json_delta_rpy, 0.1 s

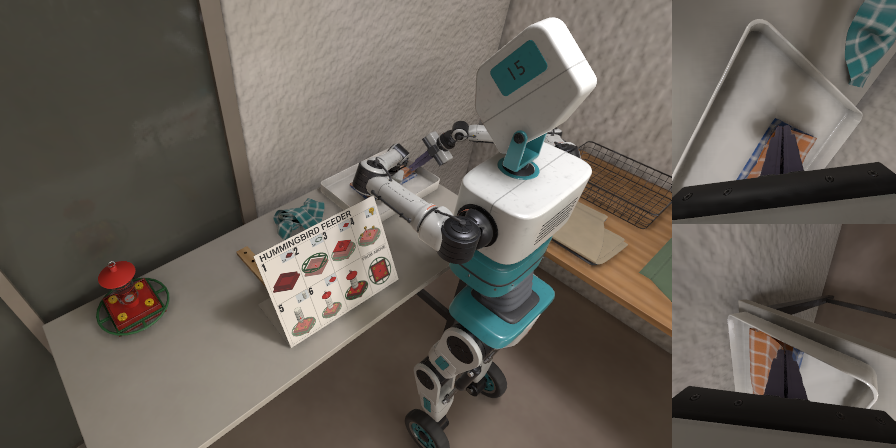R 605 -266 47, 53 29 -80, -84 2 -54, 2. L 598 -17 48, 44 1 -90, 69 63 35, 2. Base. Camera -314 923 1120, 56 -46 -69, -64 -77 0

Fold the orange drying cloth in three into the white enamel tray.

{"right": {"position": {"x": -0.7, "y": 0.5, "z": 1.3}, "grip": 0.00}, "left": {"position": {"x": -0.6, "y": 0.0, "z": 0.9}, "grip": 0.00}}
